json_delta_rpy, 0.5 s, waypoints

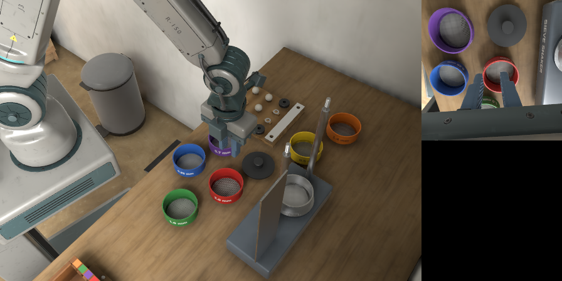R 375 -286 120, 0 0 -100, 22 -98 0, 24. Base. Camera 58 -698 822, 33 51 -79, 80 -60 -5

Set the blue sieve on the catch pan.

{"arm": {"position": {"x": -53.3, "y": 105.5, "z": -17.8}, "rotation": {"roll": 0.3, "pitch": 0.2, "yaw": 0.1}}, "base": {"forward": -0.2, "left": 0.0, "turn_left": 0.0}}
